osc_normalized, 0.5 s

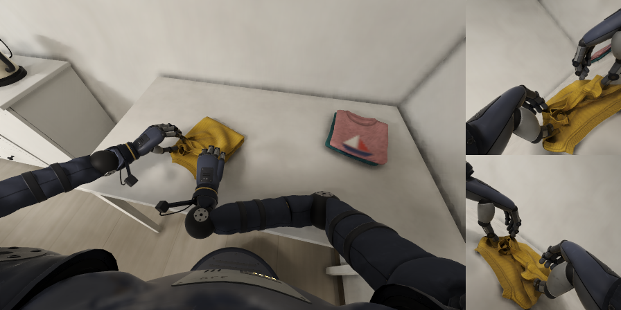R 432 117 51, 69 4 -72, 72 3 69, 31, tips 15 24 124, 21 70 125, 4 70 125, -12 71 122, -28 73 109. L 499 246 52, 52 -46 -72, -54 48 -69, 31, tips 15 -24 125, 21 -70 126, 4 -70 125, -12 -70 121, -28 -72 109. Base. Head 6 54. Camera 122 7 534, 58 6 -81, 10 -100 0

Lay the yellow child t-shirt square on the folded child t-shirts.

[-0.110, 0.027, 0.031, -0.011, 0.083, 0.014, 0.34, 0.000, 0.000, 0.000, 0.000, 0.000, 0.000, 0.000, 0.000, 0.000, 0.000, 0.000, 0.000, 0.000, 0.000, 0.000, -0.099, 0.063, 0.038, 0.046, 0.056, 0.001, 0.35, 0.000, 0.000, 0.000, 0.000, 0.000, 0.000, 0.000, 0.000, 0.000, 0.000, 0.000, 0.000, 0.000, 0.000, 0.000, 0.000, 0.000, 0.000, 0.000, 0.000]
